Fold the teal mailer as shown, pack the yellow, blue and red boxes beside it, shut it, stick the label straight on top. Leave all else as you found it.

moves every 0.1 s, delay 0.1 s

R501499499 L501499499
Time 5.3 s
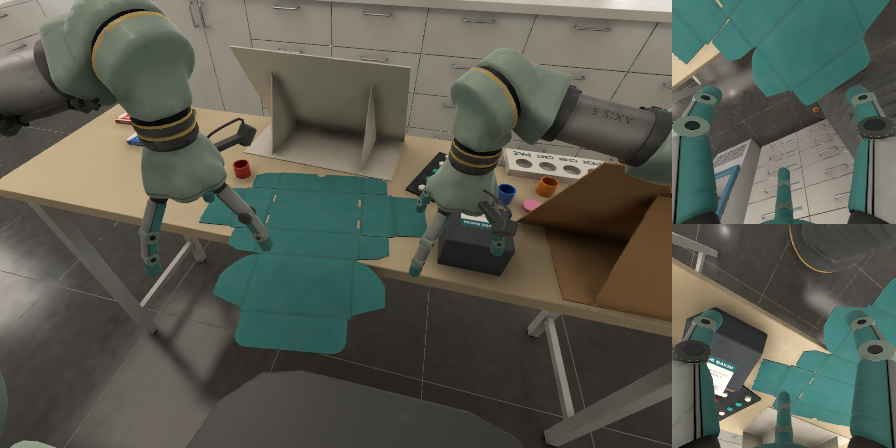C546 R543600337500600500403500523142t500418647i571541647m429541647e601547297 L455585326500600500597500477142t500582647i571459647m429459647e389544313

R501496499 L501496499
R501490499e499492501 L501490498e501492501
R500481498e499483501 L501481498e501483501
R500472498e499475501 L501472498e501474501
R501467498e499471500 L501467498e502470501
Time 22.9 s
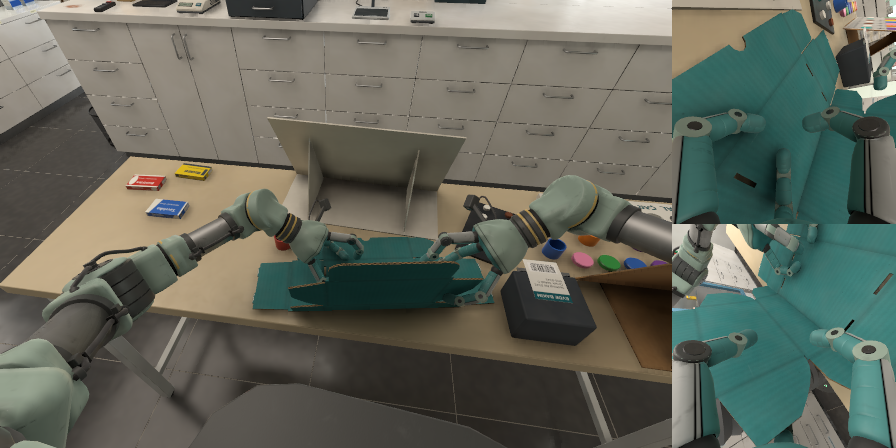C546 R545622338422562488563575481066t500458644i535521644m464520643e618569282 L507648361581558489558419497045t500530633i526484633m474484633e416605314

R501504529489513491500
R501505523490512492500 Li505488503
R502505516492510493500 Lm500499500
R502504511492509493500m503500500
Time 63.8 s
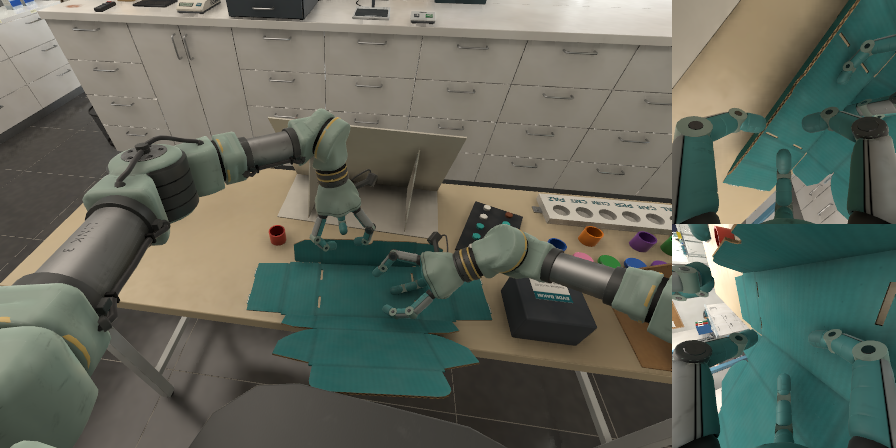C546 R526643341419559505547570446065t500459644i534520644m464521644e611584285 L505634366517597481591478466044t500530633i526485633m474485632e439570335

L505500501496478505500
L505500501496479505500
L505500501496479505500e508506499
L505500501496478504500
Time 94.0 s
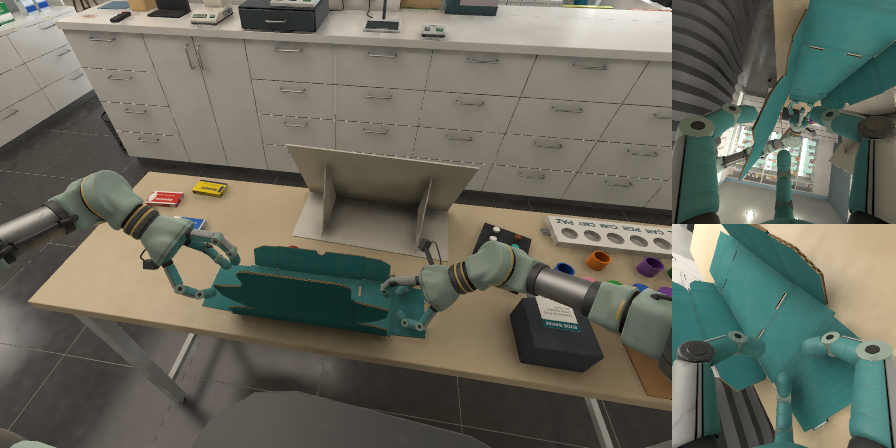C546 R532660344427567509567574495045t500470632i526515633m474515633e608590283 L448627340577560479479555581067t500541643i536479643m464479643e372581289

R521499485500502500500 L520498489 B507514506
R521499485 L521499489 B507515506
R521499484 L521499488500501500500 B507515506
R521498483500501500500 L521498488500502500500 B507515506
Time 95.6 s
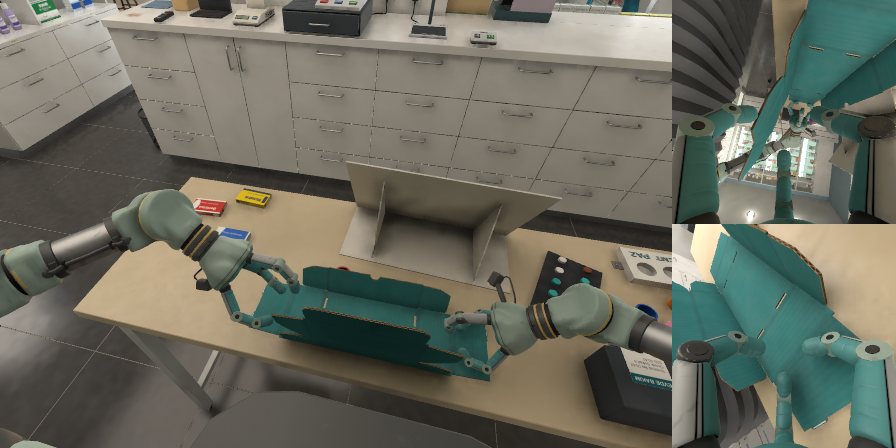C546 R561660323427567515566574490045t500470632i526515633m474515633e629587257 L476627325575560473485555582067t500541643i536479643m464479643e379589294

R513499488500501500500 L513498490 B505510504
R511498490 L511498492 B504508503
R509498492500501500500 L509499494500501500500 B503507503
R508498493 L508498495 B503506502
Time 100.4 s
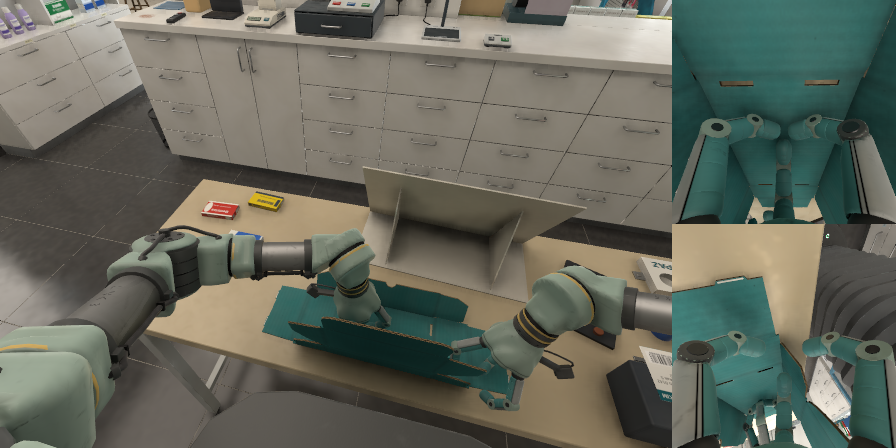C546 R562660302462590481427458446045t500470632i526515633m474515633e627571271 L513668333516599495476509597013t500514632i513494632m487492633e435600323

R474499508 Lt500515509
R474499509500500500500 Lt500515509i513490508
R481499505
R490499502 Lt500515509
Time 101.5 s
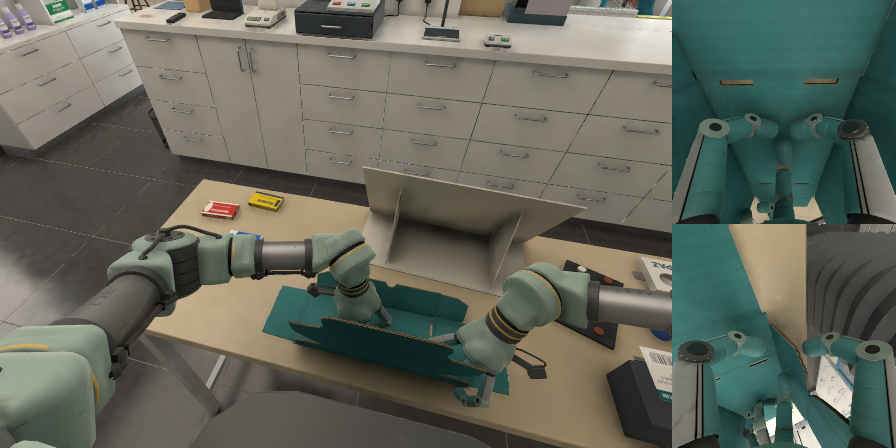C546 R552660304462590480426457449045t500470632i526515633m474515633e622573277 L514667333516599495476509597015t500515633i514492633m487492633e436600323

hold
hold
hold
R500496512500493501500
R500493522501486502500
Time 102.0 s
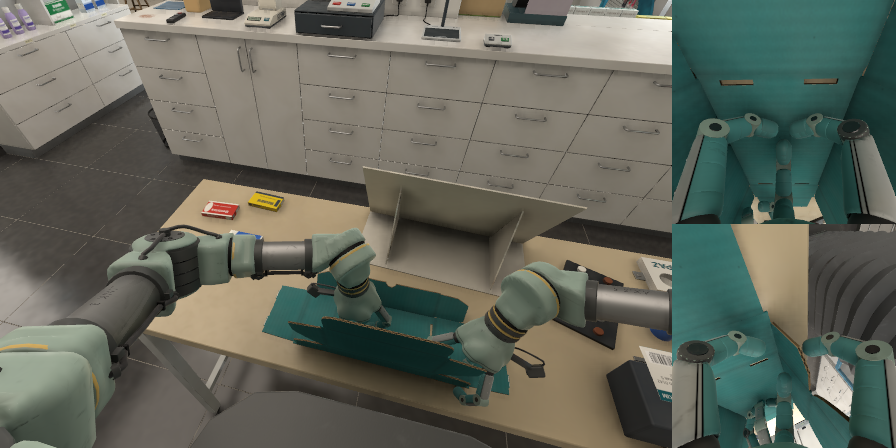C546 R552661305462590480426457448045t500470632i526515633m474515633e621573278 L514667333516599495476509597015t500515633i514492633m487492633e436600323

R498492525505481502500 Lt500515509
R497493518508481501500 Li510491507
R496494512511482500500 Li510492507
R496494510512483499500
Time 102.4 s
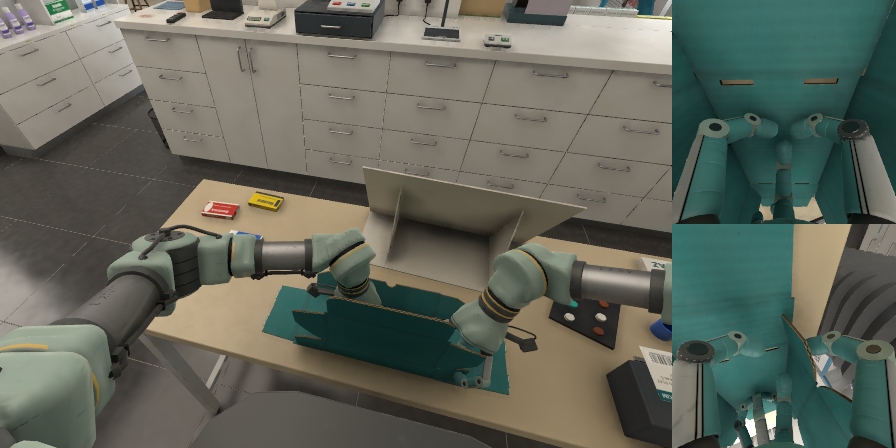C546 R552658312465591477440459431046t500470632i528516633m474515633e617571283 L514667333516599495476509597016t500515633i514492633m487492633e436600323

R495495509513483498500i497499499
R494495509513483498500
R493496508512482498500i497499498 Li509492507
R492496507511483498500i496498498
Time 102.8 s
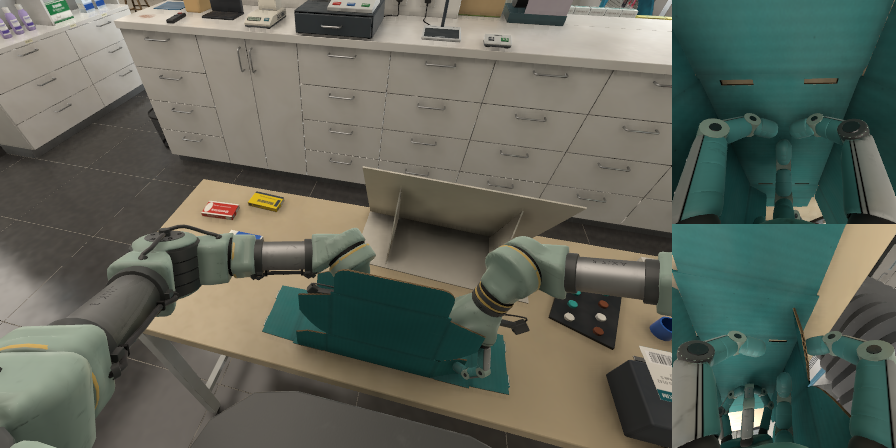C546 R551657315470594485456473414046t500470632i528516633m474515633e616568285 L514667333516599495476509597016t500516633i514492633m487492633e436600323

R492496506510485498500 Lt500515508
R493496506508487498500
R494497504507489498500i496497498
R493498504506489498500
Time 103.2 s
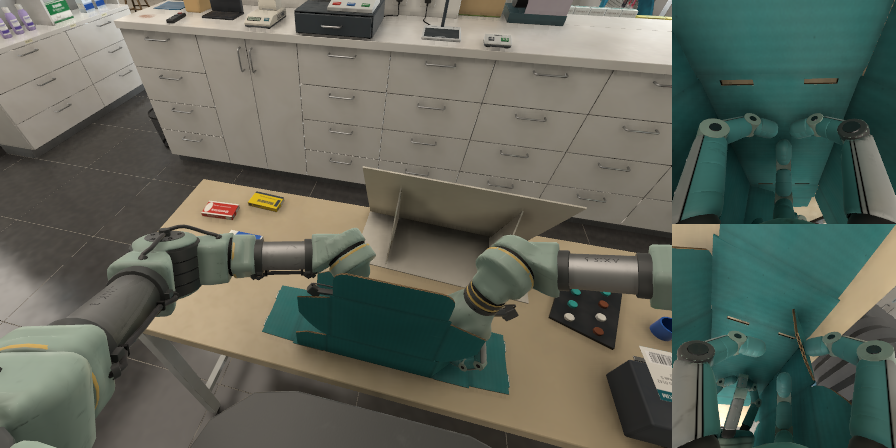C546 R549656317475596491473484405045t500470632i527516633m474515633e614566287 L514667333516599495476509597016t500516633i514492633m487492633e436600323

R487497507505488498500i496497498e485493514 Lt500514508i508493507
R480496510504486497500
R475495508505485496500
R472495503506485496500
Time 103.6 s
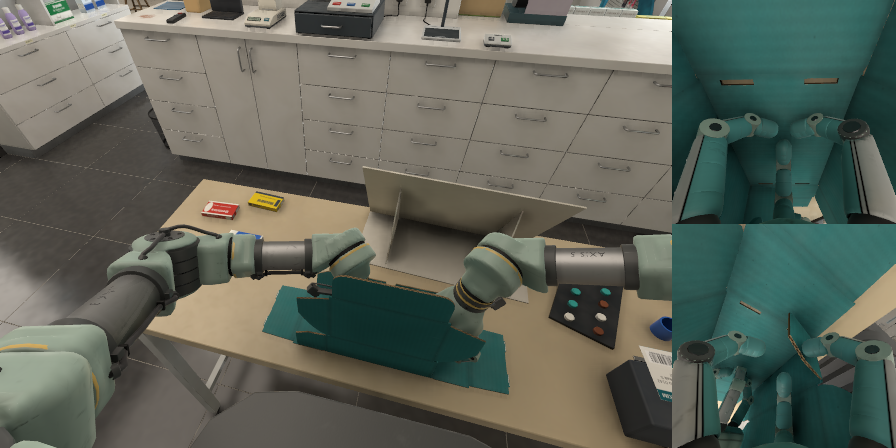C546 R544655320479597494488491401044t500470632i525515632m474515633e607563293 L513667333516599495476509597016t500516633i514492633m487492633e436599324

R472496498502488500500
R473497494495493505500i498499499 Lt500513507
R478499493488498509500i499500500
R482501493484501511500 Li507493507
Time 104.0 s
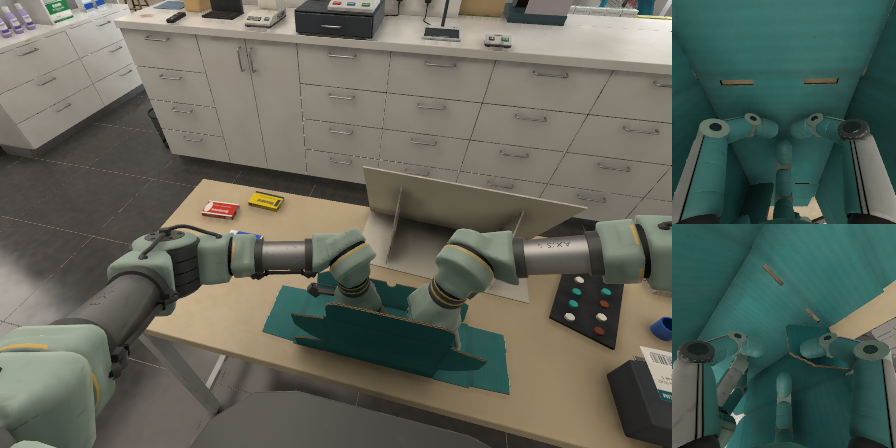C546 R535654319478597491501491400043t500470632i524514631m474515633e602564297 L514667333516599495476509597016t500516633i514492633m487492633e436599323

R484502493482503511500i500501501
R484503493482503511500
R483504492482502511500i501501501 Lt500512507
R484506491483502510500i501501500
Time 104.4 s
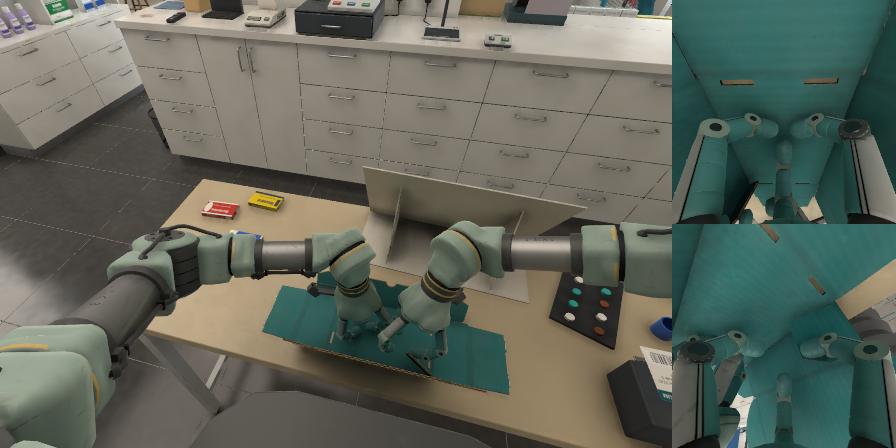C546 R528655316465589472501470405043t500470632i525514632m474515633e600572297 L514667333516599495476509597016t500516633i514492633m487492633e436599323

R488504493488501507500 Li507493506
Ri501501500
R496500498498499501500 Lt500511506i507494506m496501501
hold
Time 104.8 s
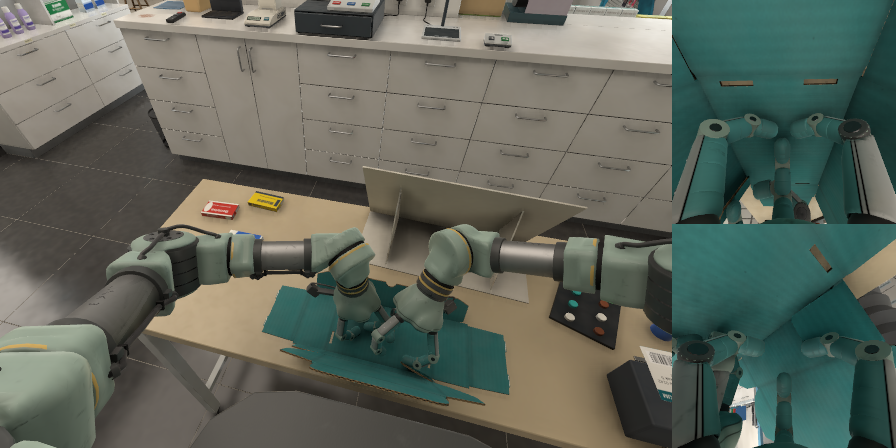C546 R525656314458582461502458409045t500469632i526515632m474515633e598576296 L513667333516598495476509597014t500516633i514491633m490492632e435599323

Rt500501501 Lm494501501
hold
Ri501501501 Lt500510507m494500502
Rt500502500 Lm494500502
Lt500509506i507495506m493500502
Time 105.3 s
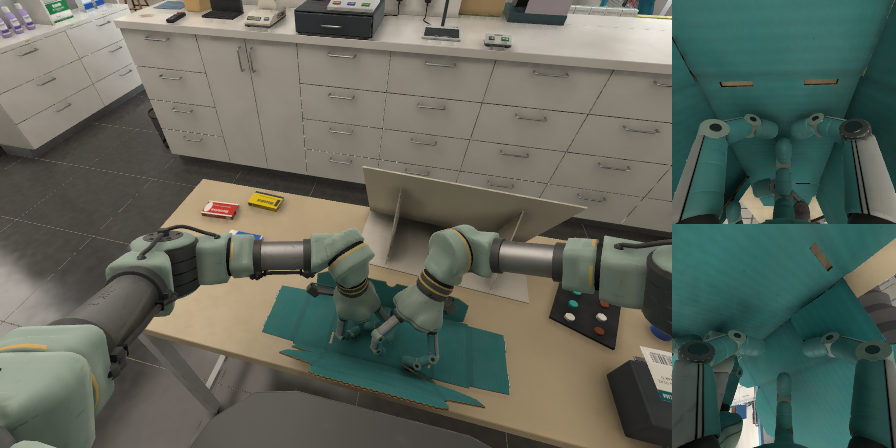C546 R525656314458582461502457410045t500469633i526515633m474515633e598576296 L513667333517598495477509597015t500516632i513492633m488493632e435600323

hold
Rt500502499
Lm494499501
Rt500502499 Lt500508506
hold
Lt500505504i504498504m497500501
Lt500499500i498502499m503502498
Lt500497498i494504496m506504496
Rt500501500i500499500 Lt500496498i493505496m506504496
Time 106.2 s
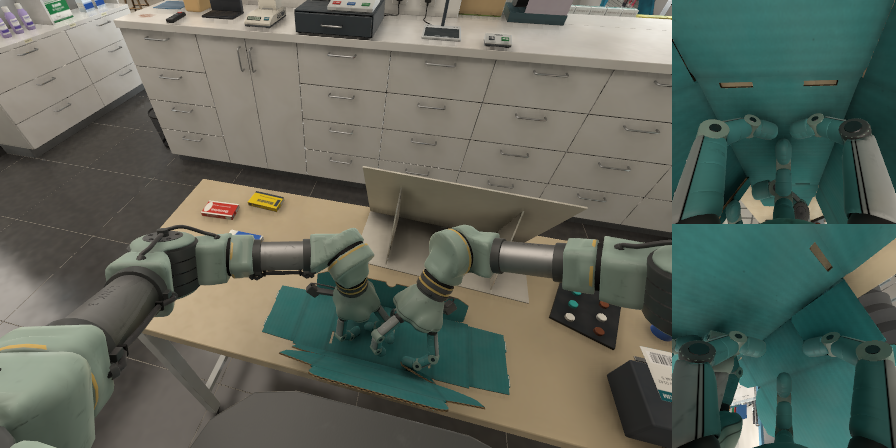C546 R525656314458581460502457410045t500470632i527516633m474515633e598577296 L513668333517598495477509597011t500514630i511492630m490493631e435600323

R498498499 Lm504504497
hold
Lt500501503i501501501m499500500
Ri499501500 Lt500502504i503500503m498499502
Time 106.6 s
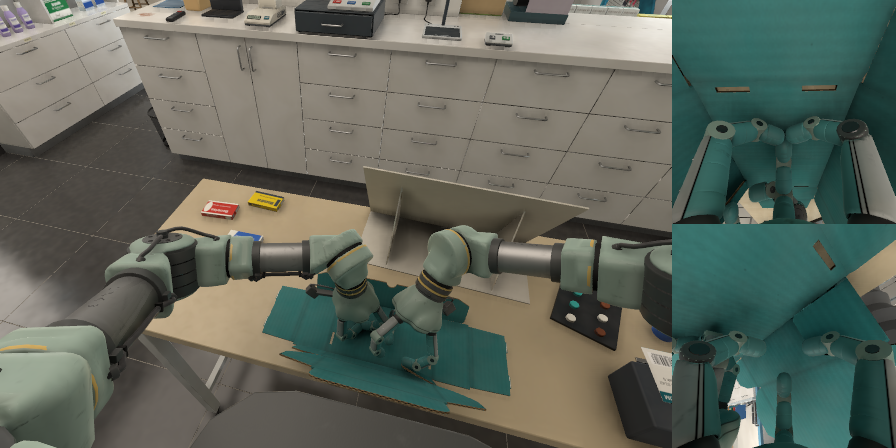C546 R525656313458581460502456410044t500470633i527514633m474515633e597577296 L513668333517598495476509597002t500511627i506495628m493496629e435600322

L499506496i504499503m497498502
Lt500503504m497498502
Li505498504m496499502
Lt500503505m496499502
Lt500504505i506498504
R499498499t500499500
R501497499505499498500
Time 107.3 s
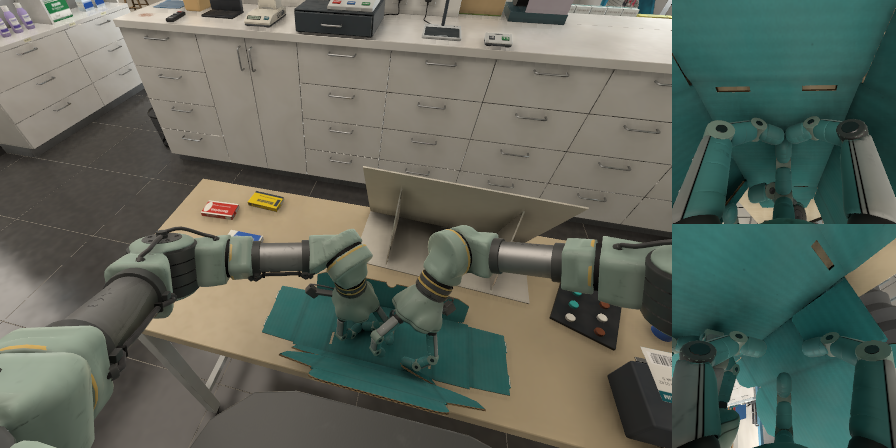C546 R525656313458581460502456410044t500470632i526515633m474515633e598576296 L513668333517598495476510597005t500511628i507495628m491494631e435600322

R503496500509499496500
R504495500512498495500
R505494501513498495500i501500500 Lm498499501
R508494502515498493500
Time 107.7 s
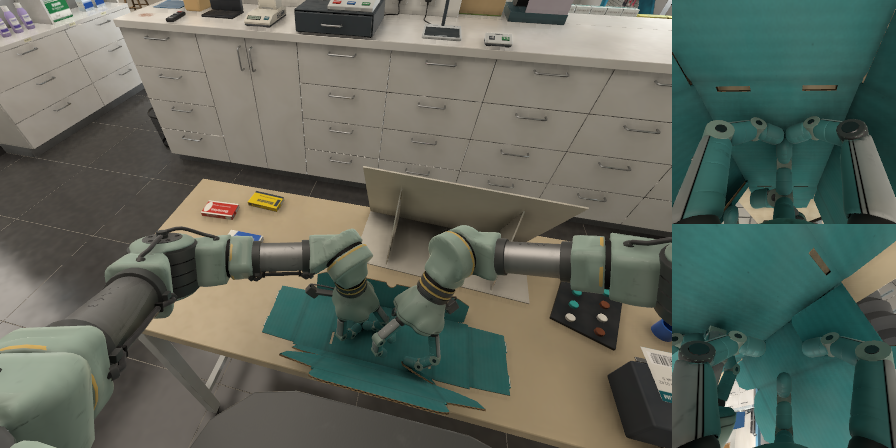C546 R526655314462587469501467406044t500470632i526515633m474515633e600572295 L513668333517598494476510596006t500511628i508495628m489494631e435600322

R511494502517499491500
R512494502518499490500
R511494501518498490500
R511495500518498490500
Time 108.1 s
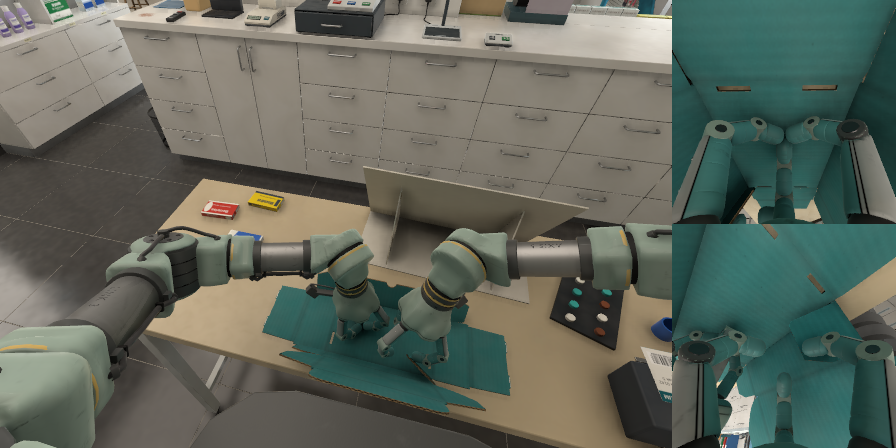C546 R531654315473596488500488401045t500470632i526515633m474515633e603565295 L513668333516598495476509597006t500511628i508495628m489494631e435600322

R511496500518498490500
R513496499518499490500e499484502
R515496498516501491500
R522497496511508496500
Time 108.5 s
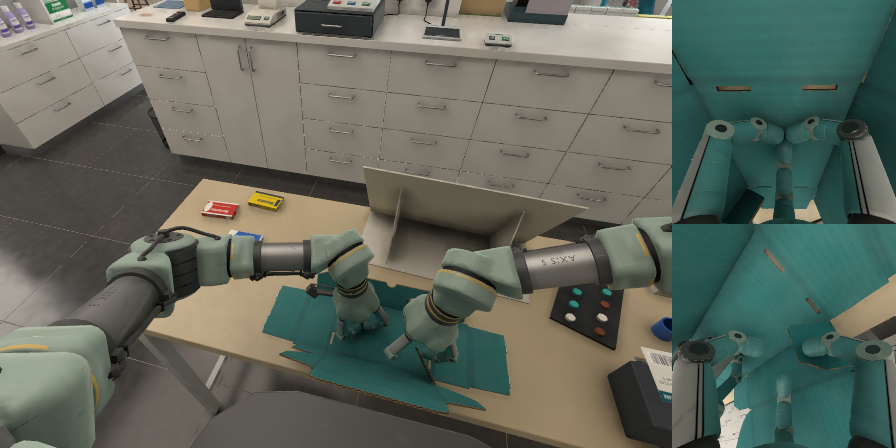C546 R536653316485598509501510400045t500470632i527515633m474515633e603559296 L513668333516599495476509597006t500511628i508495628m489494631e435600322

R528497494506513501500
R527489493502512503500
R519479495
R511472496e512478491
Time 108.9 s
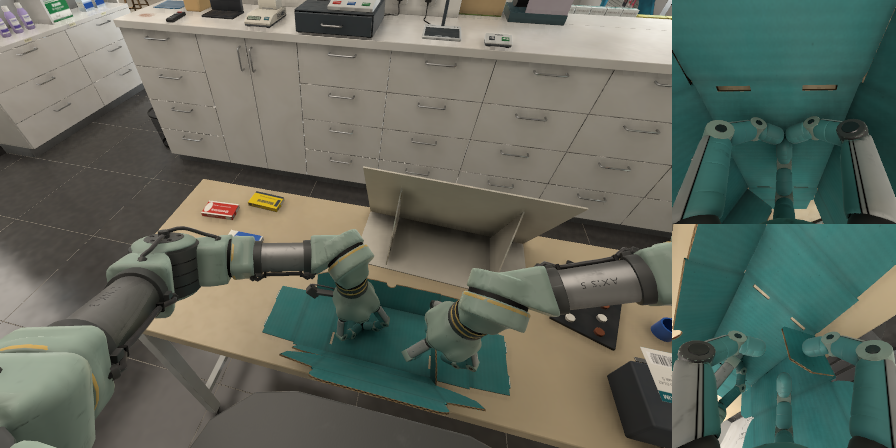C546 R544650314485598516488515402045t500470632i527515633m474515633e612558289 L513668333516599495475509596006t500511628i508495628m489494631e435600322

R507472498e509476493
R505480498
hold
hold
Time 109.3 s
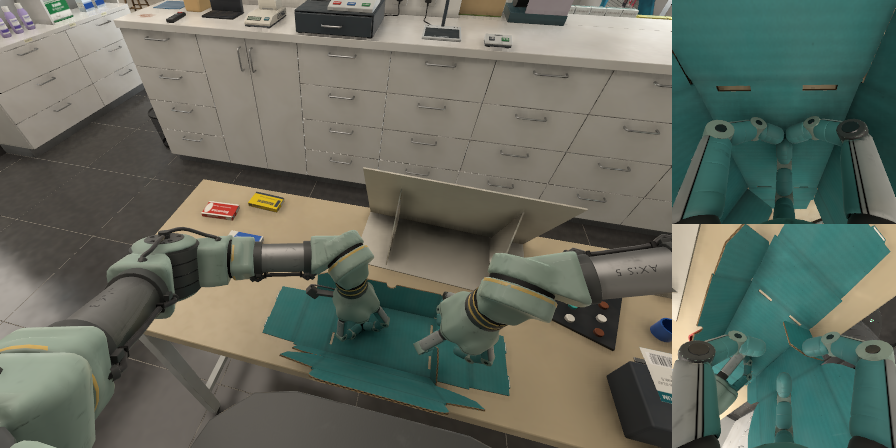C546 R547643314485598516488515402045t500470632i527515633m474515633e615552287 L513669333516599495476509597006t500511628i508495628m489494631e436600322

hold
hold
R512503511496506503500
R526507522493512505500
R538509532490517507500
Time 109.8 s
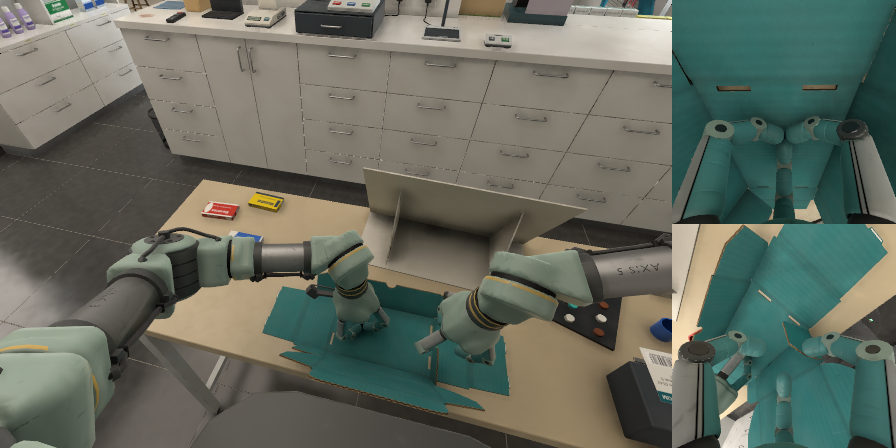C546 R549643316484598514485512402045t500470632i527515633m474515633e617553285 L513669333516598495476509597006t500511628i508495628m489494631e436600322

R540508533490518507500
R539510533490518507500
R536515530490518507500
R530527525489518507500
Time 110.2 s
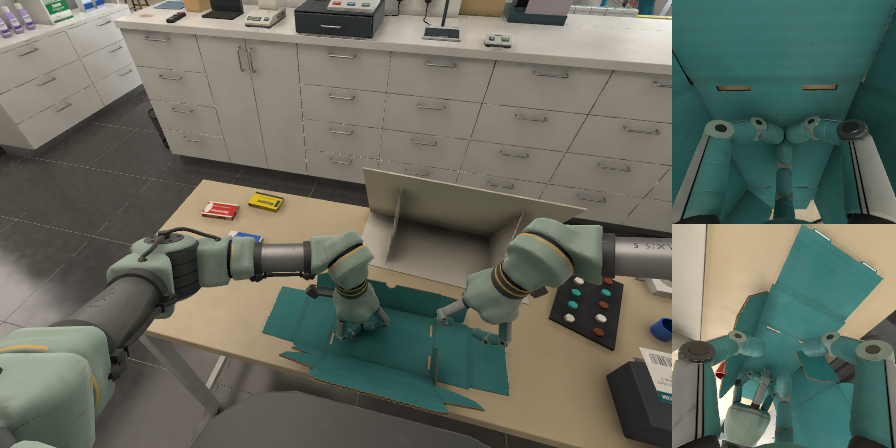C546 R563647328478597506463497407045t500470632i527515633m474515633e621558281 L513669333516599495475509596006t500511628i508495628m489494631e435600322

R523534520490517506500
R513528511493512504500
R504514505
R492502502
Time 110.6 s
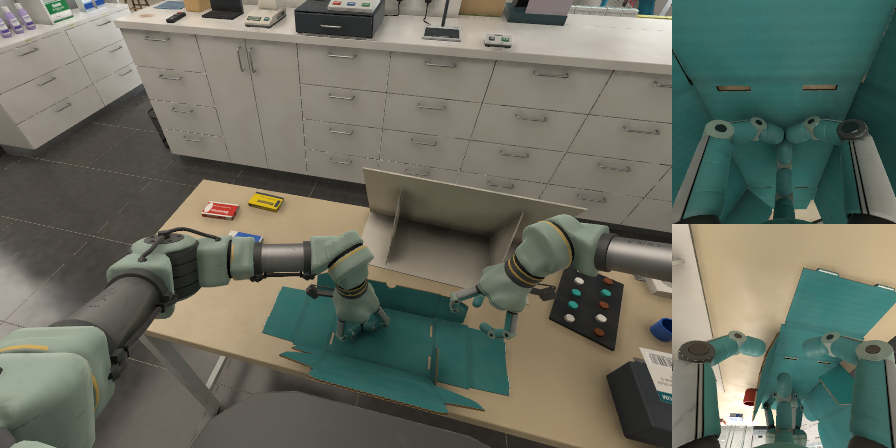C546 R570658334471596499447484417045t500470632i527515633m474515633e619566282 L513669333516599495475509596006t500511628i508495628m489494631e435600322

R481499503
R473498505
R472498504501501500500
R478497497500507502500
